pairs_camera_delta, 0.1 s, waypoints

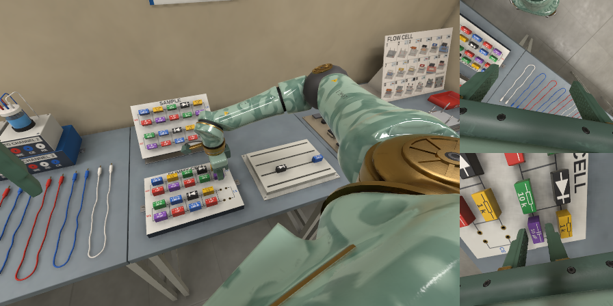R -38 69 690, 7 68 73, -32 -68 66, 28. L -266 65 190, 0 70 72, -72 50 -48, 110. Base. Head -44 46. Camera 596, 0 -69 -72

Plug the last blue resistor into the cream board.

R: position x=+23 y=-21 z=-15 rotation rx=+0.1 ry=-0.3 rz=-0.2 | L: position x=+0 y=+1 z=+0 | base forward=+0 left=+0 turn_left=+0.0 | head pan=+0.1 tilt=+0.0
